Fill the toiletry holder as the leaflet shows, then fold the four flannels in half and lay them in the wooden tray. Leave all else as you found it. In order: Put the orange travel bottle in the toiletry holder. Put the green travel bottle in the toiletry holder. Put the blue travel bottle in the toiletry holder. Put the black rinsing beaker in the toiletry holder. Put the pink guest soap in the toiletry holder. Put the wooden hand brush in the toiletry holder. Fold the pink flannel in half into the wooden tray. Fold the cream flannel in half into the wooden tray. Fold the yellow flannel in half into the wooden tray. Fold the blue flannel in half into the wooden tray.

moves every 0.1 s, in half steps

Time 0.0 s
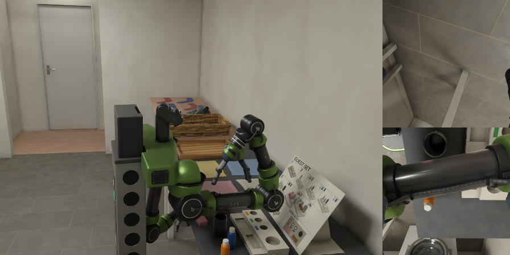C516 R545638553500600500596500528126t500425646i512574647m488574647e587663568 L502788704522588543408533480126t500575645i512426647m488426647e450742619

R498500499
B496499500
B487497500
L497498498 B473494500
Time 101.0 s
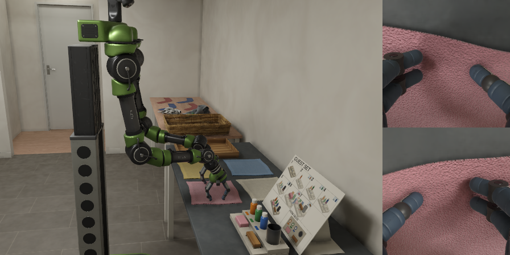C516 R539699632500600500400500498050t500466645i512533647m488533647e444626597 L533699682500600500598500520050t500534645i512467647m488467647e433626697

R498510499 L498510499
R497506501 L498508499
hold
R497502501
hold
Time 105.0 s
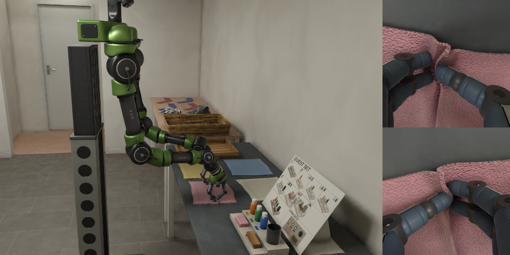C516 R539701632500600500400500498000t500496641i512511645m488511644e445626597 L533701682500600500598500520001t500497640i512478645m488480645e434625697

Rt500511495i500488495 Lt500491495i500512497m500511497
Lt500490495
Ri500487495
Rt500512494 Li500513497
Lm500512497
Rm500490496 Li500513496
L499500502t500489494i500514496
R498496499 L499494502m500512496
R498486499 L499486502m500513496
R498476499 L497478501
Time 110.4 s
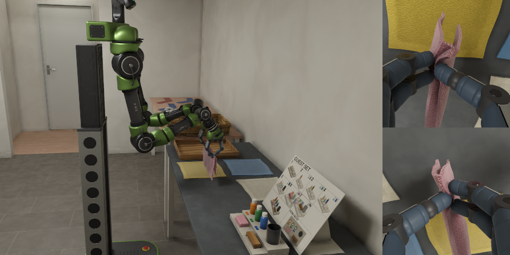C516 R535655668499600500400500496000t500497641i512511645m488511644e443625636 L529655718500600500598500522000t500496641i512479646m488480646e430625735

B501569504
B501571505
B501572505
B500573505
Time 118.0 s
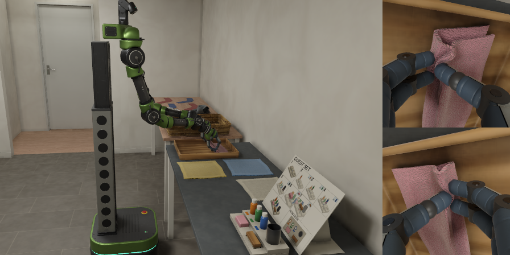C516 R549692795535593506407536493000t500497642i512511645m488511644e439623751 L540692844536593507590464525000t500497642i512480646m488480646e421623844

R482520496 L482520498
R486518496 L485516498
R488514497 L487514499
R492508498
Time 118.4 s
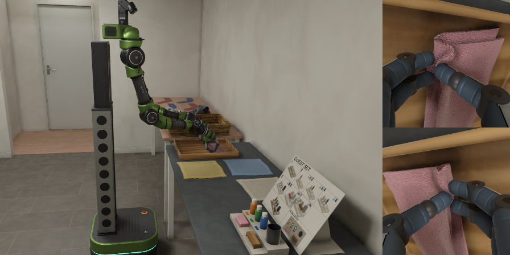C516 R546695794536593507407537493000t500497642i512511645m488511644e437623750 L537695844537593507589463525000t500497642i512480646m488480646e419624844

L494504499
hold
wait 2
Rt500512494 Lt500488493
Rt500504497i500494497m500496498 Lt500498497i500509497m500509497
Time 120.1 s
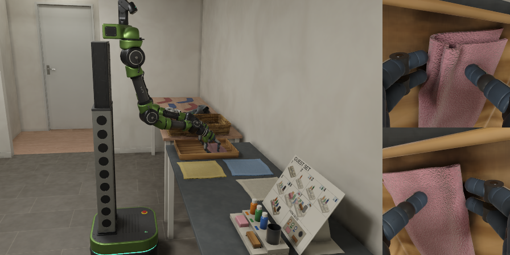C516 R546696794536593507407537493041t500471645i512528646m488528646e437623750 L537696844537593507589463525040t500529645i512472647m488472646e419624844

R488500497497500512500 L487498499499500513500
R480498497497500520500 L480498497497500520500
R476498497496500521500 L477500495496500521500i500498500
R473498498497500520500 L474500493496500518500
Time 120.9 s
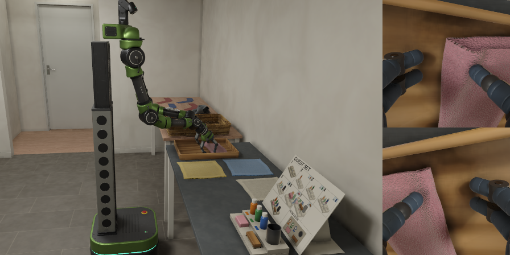C516 R538696793520598504402520492050t500466645i512533646m488533646e436624749 L529696842521598504594479526049t500534645i512468647m488467646e418624844

R473496495499500506500 L473494495499500506500
R473492495499500506500 L473490495500500507500
R474482496500500507500 L473484495499500509500
R474472496499500509500 L474472496498500508500
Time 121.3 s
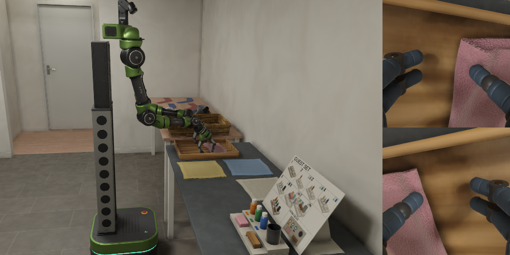C516 R533695792517599503402517492050t500466645i512533646m488533646e433624748 L525694841516599503595483526049t500534645i512468647m488467646e415625844

R474462496499500509500 L476462497498500508500
R477452495498500508500 L476454497498500508500
R477448495498500508500 L477448495499500509500
R479444496498500508500 L480444495499500509500
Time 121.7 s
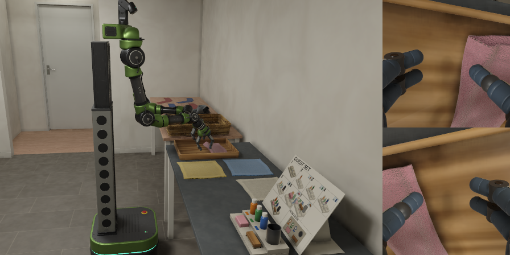C516 R530688792512599502401513492050t500466645i512533646m488533646e431625747 L521688841513599502596487526049t500534645i512468647m488467646e412625845

R479442496499500509500 L480440495499500509500
R480434497499500509500 L479432496
R479426496499500509500 L479426496498500508500
R480420495498500508500 L479420496498500508500
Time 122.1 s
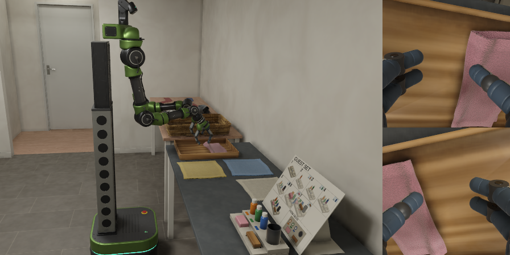C516 R527678791508600502401508492050t500466645i512533646m488533646e430625746 L518677840508600502596491526049t500534645i512468647m488467646e410626845

R479418496498500508500 L479420496499500509500
R479420496498500508500 L479420496499500509500
R480422497498500508500 L479422496499500509500
R482430496499500506500 L482430496
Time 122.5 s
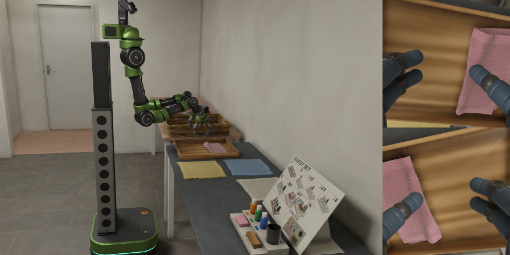C516 R523663790503600501400503492050t500466645i512533646m488533646e430625746 L514662840503600501596497526049t500534645i512468647m488467646e411625844

R483440497499500506500 L484440495499500506500
R488456497 L488456497
R491468499500500504500 L490468496500500504500
R494482499 L494482499
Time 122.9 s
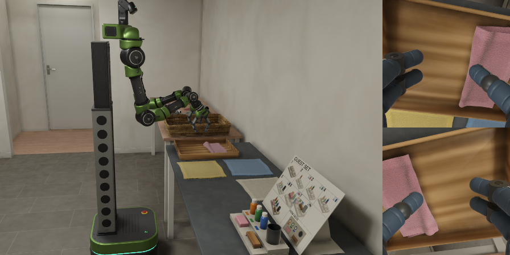C516 R521655790500600500400500492050t500466645i512533646m488533646e431625747 L512655839500600500596499526049t500534645i512468647m488467646e413625844

hold
hold
hold
hold
B501497500
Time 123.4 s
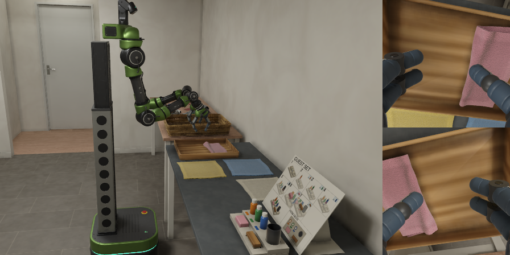C516 R521655790500600500400500492050t500466645i512533646m488533646e432625747 L512654839500600500596500526049t500534645i512468647m488467646e413625844

B502492500
B504484500
B506477500
B507470501
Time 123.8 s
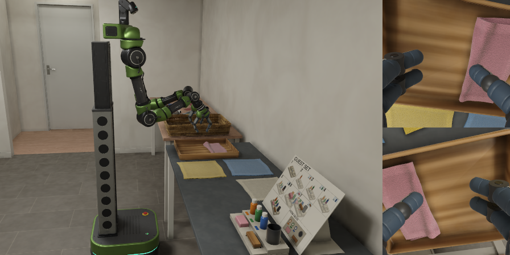C516 R523655786500600500400500492050t500466645i512533646m488533646e434625742 L514655835500600500596500526049t500534645i512468647m488467646e416625839

B509464501
B510458501
B512452501
B512447501
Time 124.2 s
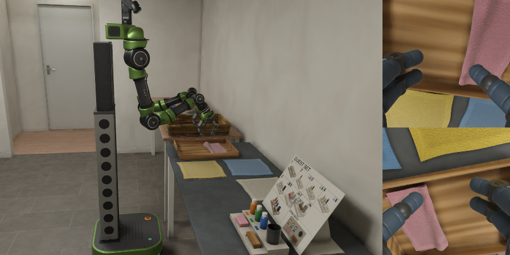C516 R530655770500600500400500491050t500466645i512533646m488533646e441625727 L521655819500600500596500527049t500534645i512468647m488467646e423625823

B514443501
B515439501
B516435501
B516432501
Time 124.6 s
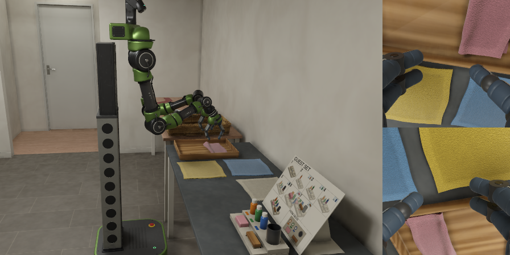C516 R542655744500600500400500491050t500466645i512533646m488533646e452625704 L533655793500600500596500527049t500534645i512468647m488467646e433625800

B517429501
B518427501
B518426501
B518426501
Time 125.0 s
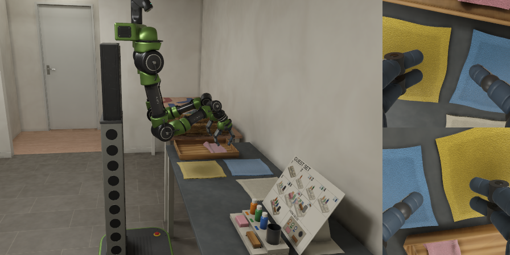C516 R553655719500600500400500491050t500466645i512533646m488533646e465625676 L544654768500600500596500527049t500534645i512468647m488467646e445625772

B518426501
B519426501
B518427501
B517429501
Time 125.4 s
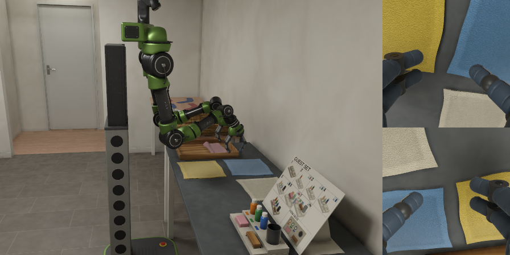C516 R568655688500600500400500490050t500466645i512533646m488533646e478625648 L559655737500600500596500528049t500534645i512468647m488467646e458625744

B516432501
B516435501
B515439501
B514443501
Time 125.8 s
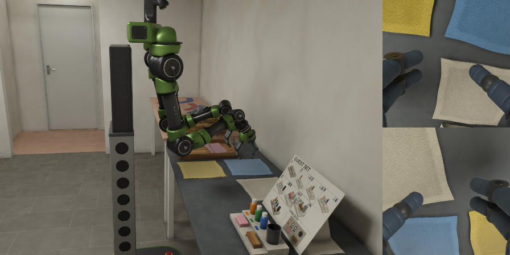C516 R579655663500600500400500490050t500466645i512533646m488533646e489625622 L570654712500600501596500528049t500534645i512468647m488467646e470625719

B513448501
B512453501
B510459501
B508465501
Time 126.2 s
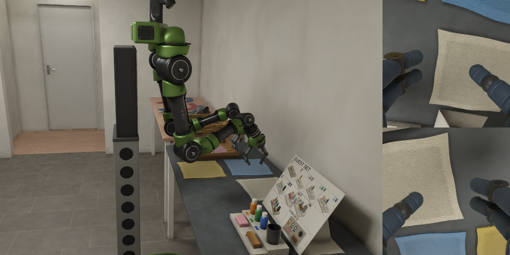C516 R588655646499600500401500490050t500466645i512533646m488533646e498625604 L578655695500600501596500528049t500534645i512468647m488467646e478625700

B507471501
B506478500
B504484500
B502491500
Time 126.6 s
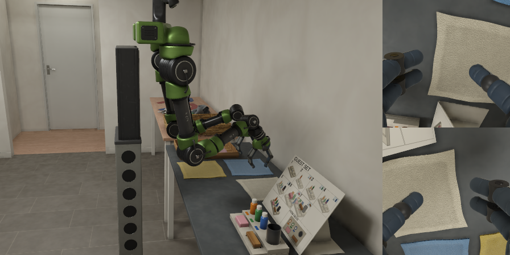C516 R591655639500600500401500490050t500466645i512533646m488533646e503625595 L581654688500600501596500528049t500534645i512468647m488467646e482625691

hold
hold
hold
hold
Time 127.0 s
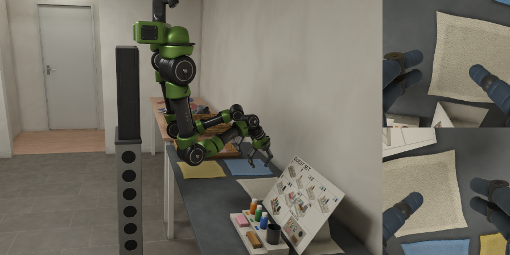C516 R591655639500600500401500490050t500466645i512533646m488533646e503625594 L581654688500600500596500528049t500534645i512468647m488467646e483625690

hold
hold
R500506500 L499506497
R499516502 L500516500
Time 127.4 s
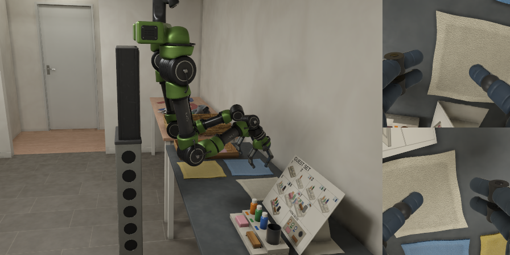C516 R591655638500600500401500490050t500466645i512533646m488533646e503625594 L582655687500600500596500528049t500534645i512468647m488467646e483625690

R500530507 L502530501
R501544510 L503544502
R505558515 L506558501
R507570516 L509570501
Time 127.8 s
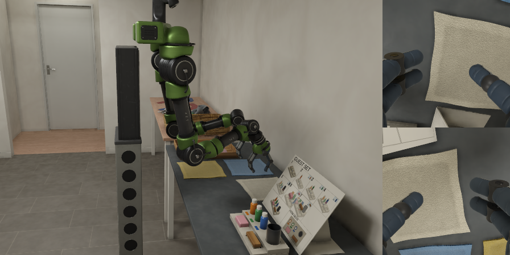C516 R592662640500600500401500490050t500466645i512533646m488533646e503625594 L582661687500600500596500528049t500534645i512468647m488467646e482625691

R508576514 L511576502
R508578514 L511576502
R508572514 L509572501
R506568513501498498500 L507566500
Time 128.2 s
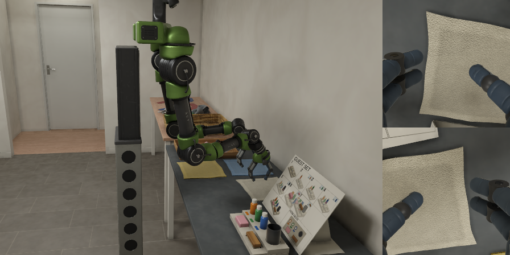C516 R594676643499600500401499490050t500466645i512533646m488533646e503625595 L585676688500600500596500528049t500534645i512468647m488467646e482625691

R505560510 L507560500500498500500
R506556506 L507556500
R507550504 L507552500
R507550504500500500500 L507550500
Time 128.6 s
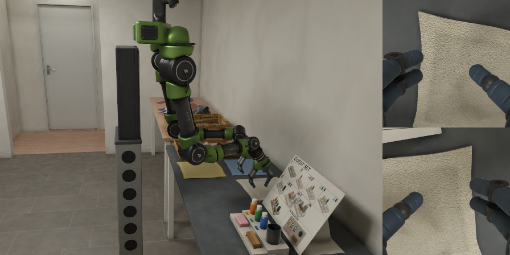C516 R595685644500600500401500489050t500466645i512533646m488533646e505624596 L586684688499600500596501529049t500534645i512468647m488467646e484625691

R505550503 L507550500
R505550503 L506548501
R505546503 L506546501
R504540500 L506540501
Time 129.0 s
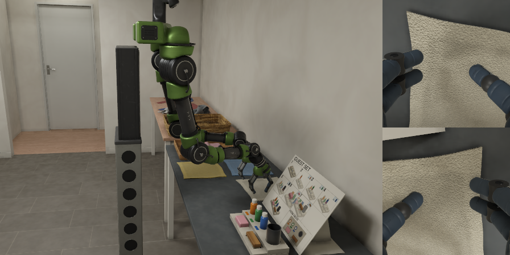C516 R597694645499600500401499489050t500466645i512533646m488533646e507624597 L588694688499600500596501529049t500534645i512468647m488467646e486624690

R502530501 L503530499
R500522500 L500522500
R500516500 L500516500
R500516500 L498516499
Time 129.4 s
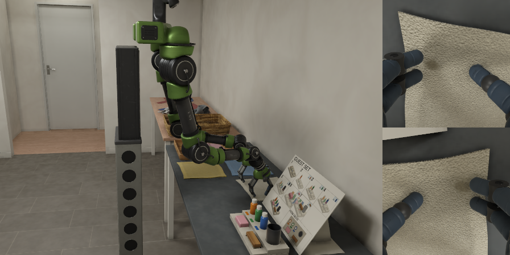C516 R597699645500600500401500489050t500466645i512533646m488533646e508623598 L588698688499600500596501529049t500534645i512468647m488467646e487624690

R500516500 L500516500
R498514499 L498514499
R498508499
hold
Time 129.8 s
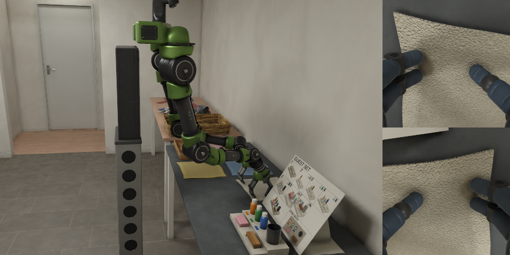C516 R597700645500600500401500489050t500466645i512533646m488533646e509623598 L588700688499600500596500529049t500534645i512468647m488467646e488624690

hold
R489504498i500500501m500500501 L492502498i500499500
R482504496 L483502497
R471504494 L473500495m500500501
